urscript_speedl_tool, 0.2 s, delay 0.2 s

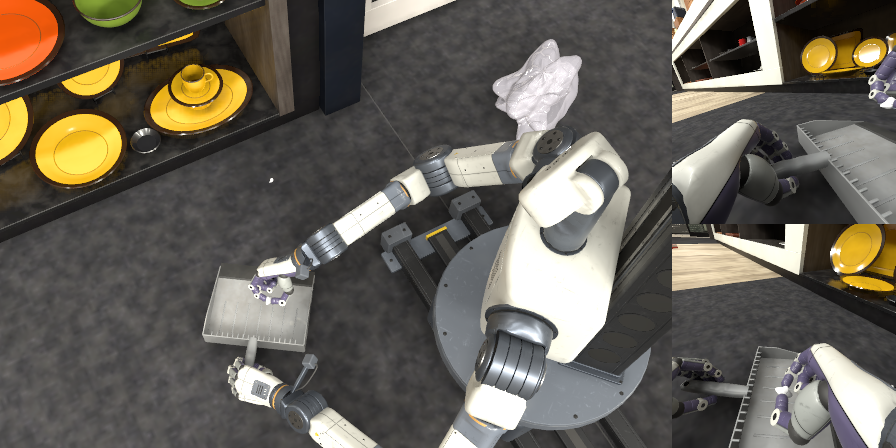R -151 1617 676, -20 83 -52, -94 0 35, 3, tips 17 32 106, 19 56 108, 6 44 69, -10 41 62, -21 40 56. L -193 1681 545, -25 78 57, 92 38 -10, 20, tips 15 -28 125, 21 -64 125, 4 -62 125, -13 -58 122, -28 -59 109. Base. Camera 1731, 1 88 48, 100 -1 0

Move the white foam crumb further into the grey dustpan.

speedl(in_tool([-0.095, 0.004, 0.169, 0.07, 0.06, -0.09]), a=5) # right
rq_move(250) # right
set_thumb([0.000, 0.000, 0.000]) # right
set_index([0.000, 0.000, 0.000]) # right
set_middle([0.000, 0.000, 0.000]) # right
set_ring([0.000, 0.000, 0.000]) # right
set_little([-0.002, 0.002, 0.005]) # right
speedl(in_tool([0.000, 0.000, 0.000, 0.00, 0.00, 0.00]), a=5) # left
rq_move(241) # left
set_thumb([0.000, 0.000, 0.000]) # left
set_index([0.000, 0.000, 0.000]) # left
set_middle([0.000, 0.000, 0.000]) # left
set_ring([0.000, 0.000, 0.000]) # left
set_little([0.000, 0.000, 0.000]) # left
set_base([0.000, 0.000, 0.00])
